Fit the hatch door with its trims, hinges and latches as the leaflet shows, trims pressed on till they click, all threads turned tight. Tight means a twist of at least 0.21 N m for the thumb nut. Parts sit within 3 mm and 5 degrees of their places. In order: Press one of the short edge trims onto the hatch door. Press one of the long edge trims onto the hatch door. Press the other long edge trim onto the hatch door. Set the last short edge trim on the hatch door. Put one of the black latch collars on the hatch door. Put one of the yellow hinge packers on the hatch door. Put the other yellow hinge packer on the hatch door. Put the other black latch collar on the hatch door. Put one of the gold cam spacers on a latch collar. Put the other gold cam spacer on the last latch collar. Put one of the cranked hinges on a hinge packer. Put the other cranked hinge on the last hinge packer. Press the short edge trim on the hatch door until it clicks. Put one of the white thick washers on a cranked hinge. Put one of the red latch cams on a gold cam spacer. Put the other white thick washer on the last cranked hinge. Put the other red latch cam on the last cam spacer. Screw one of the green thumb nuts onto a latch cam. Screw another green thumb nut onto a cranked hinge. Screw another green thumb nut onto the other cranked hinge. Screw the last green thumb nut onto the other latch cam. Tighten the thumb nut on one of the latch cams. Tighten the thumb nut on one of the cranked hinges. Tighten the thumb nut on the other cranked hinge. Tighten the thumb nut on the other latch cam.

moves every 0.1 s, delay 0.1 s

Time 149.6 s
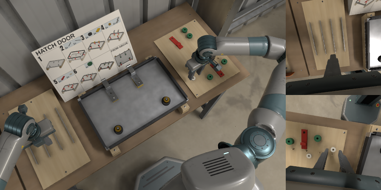C568 R564787389500600500416500446040e649718379 L404762301500600500585500553000e385705219

R501515500e497502501
R501511499
hold
R500502499
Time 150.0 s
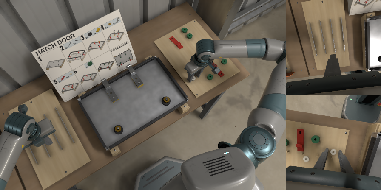C568 R564792389500600500416500446040e649719379 L404762302500600500585500553000e385705219

hold
R501500499500500500460
hold
hold
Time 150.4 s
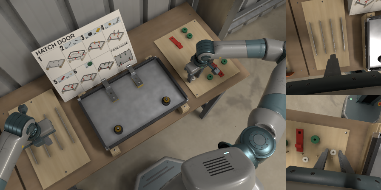C568 R564793389500600500416500446029e649719379 L404762302500600500585500553000e385705219

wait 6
R501500500
hold
hold
R497486499
R491472498
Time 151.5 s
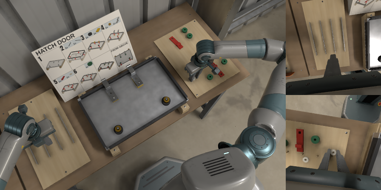C568 R564792389500600500416500446023e649718379 L404762302500600500585500553000e385705219

R476458495
R462454492
R448456489
R440462488
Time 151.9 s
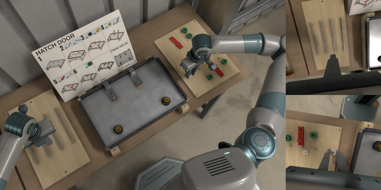C568 R556779388500600500416500446023e643715383 L404762302500600500585500553000e385705219

R435469487e431486525
R432475487e427486521 Le500498501
R431481486e426489517
R429487486e425492512 Le500501502
